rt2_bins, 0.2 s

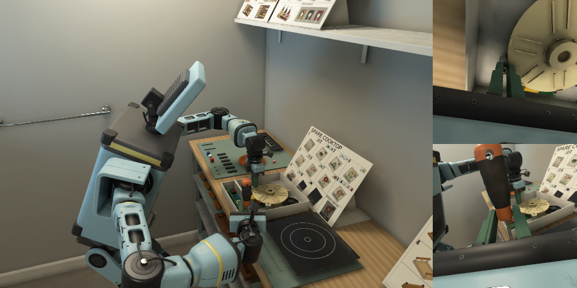R 442 -196 204, 2 100 -1, 100 -2 0, 26. L 499 180 51, -1 0 -100, 31 -95 0, 8. Base. Camera 395 -1115 855, -5 91 -42, 100 3 -4

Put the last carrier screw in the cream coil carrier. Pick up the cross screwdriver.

0 128 128 128 128 128 128 255 128 128 128 127 128 128 202 128 128 128
